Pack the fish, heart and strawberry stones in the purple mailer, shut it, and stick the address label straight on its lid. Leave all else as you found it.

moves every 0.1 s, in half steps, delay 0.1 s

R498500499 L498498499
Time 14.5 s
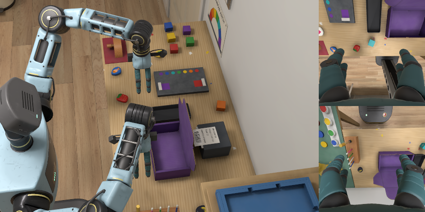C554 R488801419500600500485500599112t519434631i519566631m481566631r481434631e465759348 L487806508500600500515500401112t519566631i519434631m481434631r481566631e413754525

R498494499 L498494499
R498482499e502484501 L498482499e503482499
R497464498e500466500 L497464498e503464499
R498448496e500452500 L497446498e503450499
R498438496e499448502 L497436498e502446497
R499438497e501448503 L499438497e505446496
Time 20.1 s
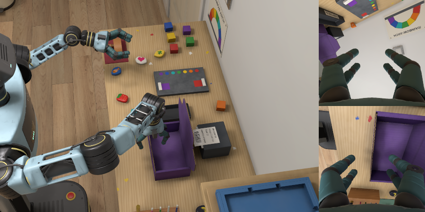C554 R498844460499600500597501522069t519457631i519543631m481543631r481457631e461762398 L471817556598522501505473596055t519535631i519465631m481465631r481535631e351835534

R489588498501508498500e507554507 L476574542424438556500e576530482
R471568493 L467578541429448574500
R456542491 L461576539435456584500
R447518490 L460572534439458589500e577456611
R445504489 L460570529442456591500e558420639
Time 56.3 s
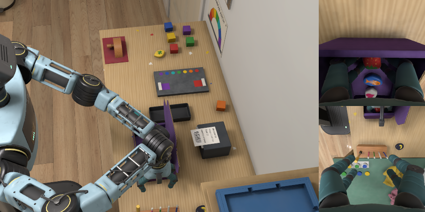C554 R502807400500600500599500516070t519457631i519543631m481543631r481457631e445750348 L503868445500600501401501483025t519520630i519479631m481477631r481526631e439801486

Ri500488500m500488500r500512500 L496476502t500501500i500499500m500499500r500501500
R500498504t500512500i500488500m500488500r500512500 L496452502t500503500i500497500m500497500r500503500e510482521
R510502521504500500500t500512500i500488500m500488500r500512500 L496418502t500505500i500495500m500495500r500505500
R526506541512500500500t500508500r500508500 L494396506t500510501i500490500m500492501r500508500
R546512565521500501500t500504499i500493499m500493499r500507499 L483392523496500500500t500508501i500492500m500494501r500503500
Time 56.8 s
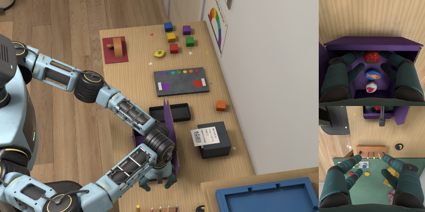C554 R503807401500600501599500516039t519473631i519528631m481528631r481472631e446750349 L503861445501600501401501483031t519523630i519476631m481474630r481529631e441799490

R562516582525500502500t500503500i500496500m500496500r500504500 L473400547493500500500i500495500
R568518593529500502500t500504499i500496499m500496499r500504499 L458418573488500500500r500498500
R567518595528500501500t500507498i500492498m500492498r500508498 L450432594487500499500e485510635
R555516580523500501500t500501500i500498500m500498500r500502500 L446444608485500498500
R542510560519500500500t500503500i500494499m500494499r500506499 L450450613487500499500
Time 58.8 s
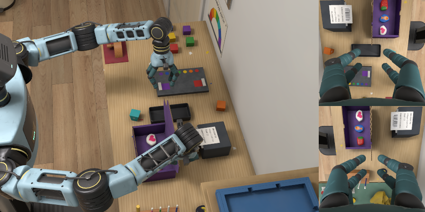C554 R522813427497596528599498517024t519480631i519520631m481520631r481480631e459759369 L508815509507595470401501483046t519531631i519469631m481469631r481532631e433788540

hold
hold
hold
L499498497
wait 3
R494522506e503504507 L495522490t500494500i500506500m500506500r500494500
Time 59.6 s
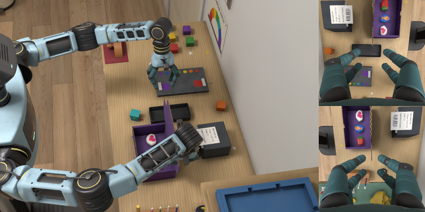C554 R522813426497596528599498517024t519480631i519520631m481520631r481480631e459759369 L508815508507595470401502483046t519531631i519469631m481469631r481532631e433788539

R492546512501500498500 L495548482499498497500t500498500i500502500m500503500r500498500
R492566516 L496568476t500495499i500508499m500508499r500492499
R494572520 L501572477t500495500i500505500m500506500r500495500e494530498
R495562518 L501562479i500505500r500495500
R496548514 L501548484t500496500i500504500m500505500r500495500
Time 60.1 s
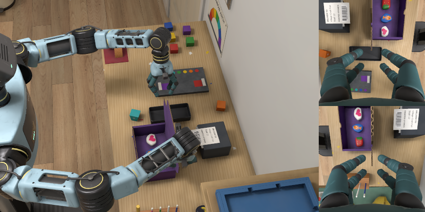C554 R521823429497596528599498517024t519480631i519520631m481520631r481480631e460762369 L508825505508595470402503482035t519526631i519475631m481475631r481526631e432793540

R496526507 L498526492t500499500i500502500m500503500r500498500
R496510502 L498510496t500495499i500507498m500508498r500493498
Lt500498500i500502500m500503500r500498500
Lt500495499i500506499m500507498r500493499
Lt500499500i500501500m500501500r500499500
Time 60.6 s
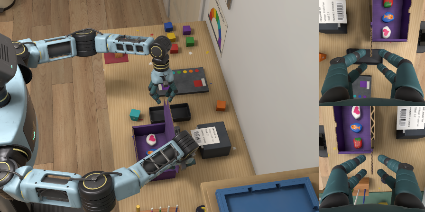C554 R521829431498596528599498517024t519480631i519520631m481520631r481480631e461765370 L509832503508595470402503482023t519520631i519481630m481482630r481519630e432796539

Rt500504500i500496500m500496500r500504500 Lt500496501i500503501m500504501r500497501
Lt500497501i500503501r500497501
Rt500504500i500496500m500496500r500504500 Lt500496501m500503501
Rt500504500i500496500m500496500r500504500 Lt500494500i500504500m500505500r500495500
Rt500504500i500496500m500496500r500504500 Lt500494500i500505500m500506500r500495500
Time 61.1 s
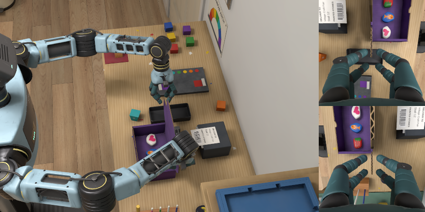C554 R521829431498596528599498517017t519484631i519517631m481517631r481483631e461766370 L509832503508595470402503482015t519516631i519484631m481487631r481515631e432796539

Rt500504500i500496500m500496500r500504500 Lt500494500i500505500m500506500r500495500
Rt500504500i500496500m500496500r500504500 Lt500494500i500505500m500505500r500495500
Rt500504500i500496500m500496500r500504500 Lt500494500i500505500m500505500r500495500
Rt500504500i500496500m500496500r500504500 Li500505500r500495500
Rt500504500i500496500m500496500r500504500 Lt500496498i500504498m500505498r500496498
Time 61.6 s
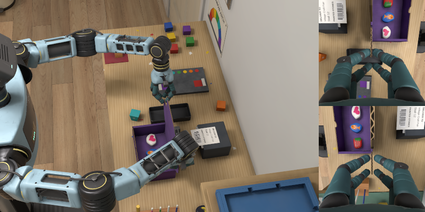C554 R521829431498596528599498517005t519490631i519511631m481511631r481489631e461765370 L509832503508595470402503482001t519507632i519490631m481494631r481509631e432796539

Rt500504500i500496500m500496500r500504500 Lt500490494i500514493m500514492r500487493
Rt500499500i500498500m500496500r500504500 Lt500485491i500523487m500522486r500479487
Rt500501500m500499500r500501500 Lt500484491i500525486m500524485r500477486
R496500500t500507496i500489495m500490495r500510495 Li500525485r500477486
Rt500514493i500481489m500481489r500519489
Rt500517491i500475485m500476485r500524485
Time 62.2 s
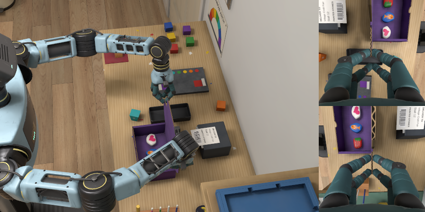C554 R521829431498596528599498517000t519493631i519508631m481508631r481492631e461765370 L509832503508595470402503482000t519505630i519492631m481496630r481506630e432796539

Rt500515492i500476486m500477486r500523486 L496498500500498500500i500524486
R496498500500508500500 L491498499500492500500
R494498498500516500500r500522487 L488498497500484500500
R489498498499528502500e495488492 L482498495499472502500
R485498498501536503500e493482488 L478498493499464502500
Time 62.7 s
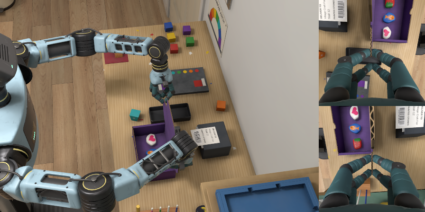C554 R521829431500596528600498508000t519494630i519507630m481507630r481494630e461764369 L507832502510595471404502473000t519505630i519492631m481496630r481506630e430797541

R484498499501540503500 L475498491496460502500
R484498499501542503500 L476500489496458502500
R485498502502542504500 L477498488496458502500
R485500502502542504500 L476500485496458502500
R486500503503542502500 L477500483496458502500
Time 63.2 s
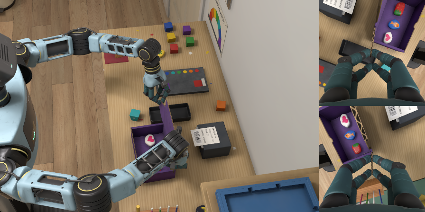C554 R518829431506596528598500479000t519494630i519507630m481507630r481494630e459761366 L503832501517595473415500447000t518505630i519492631m481496630r481506630e426800545

R485498505503542502500 L479500482496460502500
R483500504503542502500 L480500480497460501500
R482500505504542500500 L478502479497460498500
R480502506505540496500 L477502476496460495500
R477502507507540493500e491488487 L476506475497460493500
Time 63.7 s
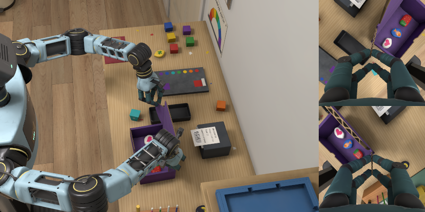C554 R515830432514595527586502449000t519494630i519507630m481507630r481494630e457758363 L499832497525594478437499422000t518504630i519491631m481496630r481506630e422803548

R477504507507540493500e490494482 L477506473496460491500
R477504507508540491500e493502481 L477508473498460489500
R476504508510540492500e495506482 L479510473496462488500
R477506509511538490500e495506485 L481510474493462488500
R479506510511538490500e496502491 L482510472493462488500i499525485
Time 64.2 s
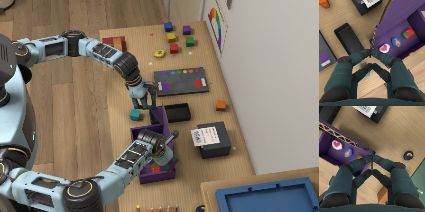C554 R511830433528593525566500424000t519494630i519507630m481507630r481494630e454756359 L494833492539591485464500407000t518504630i519491631m481496630r481506630e419806549

R479506510511538490500e499504494 L485510471493462488500
R481506511513538491500e502512494 L487512473493462488500
R481506511515538491500e504520493 L488512474491462487500
R482506513515538491500e506518499 L489512472491462487500
R482508513514538490500e508518503 L491512473490462486500
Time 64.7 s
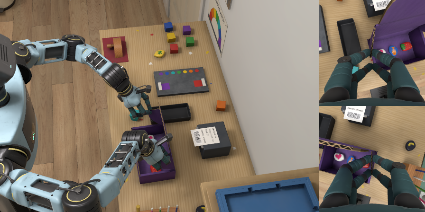C554 R507832435542588522540504408000t519494630i519507630m481507630r481494630e454757357 L491835487551586493494496400000t518505630i519492631m481496630r481506630e417811547

R481512511513530487500e509548489 L491516477492468483500
R474514514514522483500e509616468 L489520481494476480500
R473518509515516476500e496684455 L485526483497484475500e490520494
R474524500516514467500e475708458 L481532485500488467500e461540499
R476528489513510461500e452688464 L476538489501494461500e437552498
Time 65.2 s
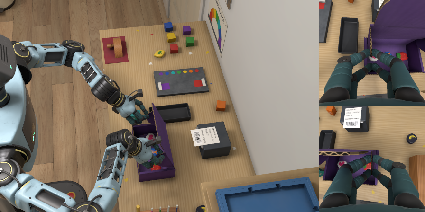C554 R502834438556580522522511403000t519494630i519507630m481507630r481494630e455775353 L489839483564577501514490402000t519505630i519492630m481496630r481506630e416816545

R475532487512506455500e438652470 L475544494504498457500e424558497
R477530488510502459500e437614476 L477542495506502461500e426552498
R480526490507500467500e445584482 L482534495506504468500e435544494
R485516493505500477500e462552490 L488524497504502479500e452530493
Re479526496 Le474516496
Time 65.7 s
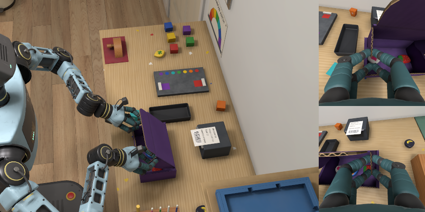C554 R498840436577559526523512403000t519493630i519506630m481507630r481494630e444807347 L485846481583556503512488401000t519505630i519492630m481496630r481506630e401827544

hold
R498500499
hold
Rt500515493i500479488m500479488
Rt500507497i500490495m500490495r500511495
R496498500t500499500i500501500m500501500r500499500e494508501
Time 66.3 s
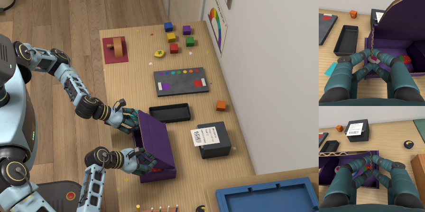C554 R497841435578556526523512403000t518493630i519506630m481507630r481494630e441810346 L484847481585553504512488401000t519505630i519492630m481496630r481506630e398829544

R483496496t500498500i500502500m500502500r500497500e488516497
R464492494t500496500i500504500m500504500r500496500e477522492
R449490479t500488500i500512500m500511500r500488500e464522479
R445488463t500482500i500519500m500520499r500482500e450514463
R463490431i500516500e433494438
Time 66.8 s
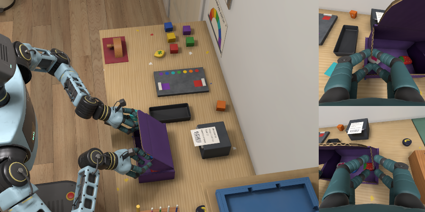C554 R491839433578556526523512404014t518484631i519514631m481515631r481486631e438813344 L484847481585553503512488401000t519505630i519492630m481496630r481506630e398829544

R490490401i500510500m500510500r500490500e418462417 Lt500486493i499525485
R520474406490490501500m500502500e440434424
R543446440476474504500e482428453
R554424482463460505500 L500502500502502497500
R555416511458454506500 L502504501504502493500e489508495
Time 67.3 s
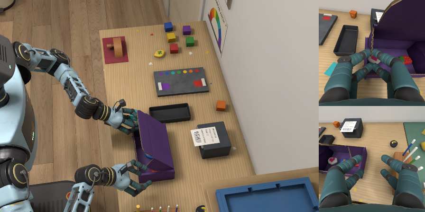C554 R493833416575560528532505405039t518472631i519527631m481528630r481473631e425804330 L484847481585553504512488401000t519505631i519492630m481496630r481506630e398829544

R550420530457452508500 L501508503510504488500e478516493
R544426540457450508500 L501510503515506481500e466520490
R535436549457450508500 L500512504518508476500e458520492
R528444556457450508500 L498512506520510472500e455518493
R521452563458450506500 L497512508523510472500e453518492
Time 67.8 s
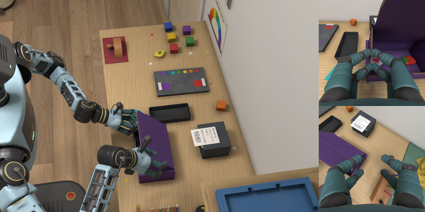C554 R503817424559575531565479427039t518472631i519527631m481528630r481473631e440800338 L485848482591541504507496400000t519505631i519492630m481496630r481506630e393832542

R514460571458450506500 L497512508523510472500e454518490
R507468575458450506500e568458593 L498512506520508472500e456516486
R499478580457452508500e561452598 L500510504519508474500e459516483
R490486586457452508500e552452604 L500508504517506477500e465514485
R483496594458452506500 L498508503514504483500e474512486
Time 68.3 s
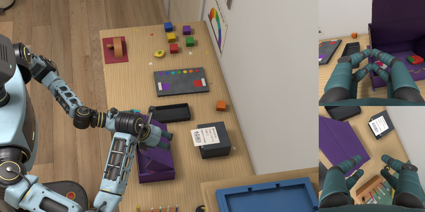C554 R505810440542587524588466467039t518472631i519527631m481528630r481473631e457792359 L485850483598521503501510401000t519505631i519492630m481496630r481506630e383836540

R474508600458452506500 L498506503509502489500e482508491
R468518603458452506500 L498506503
R460528588465460506500
R453536563476470504500
R453540532487482501500
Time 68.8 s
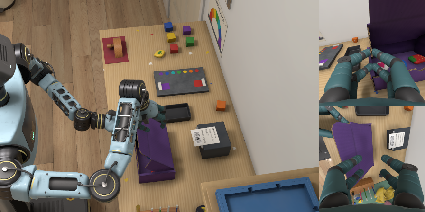C554 R499813461531595508594468510039t518472631i519527631m481528630r481473631e464785385 L485850483599516503500515401000t519505631i519492630m481497630r481507630e379838538

R460538510
R469536500
R476534497
R481534497
R485536498m500500501
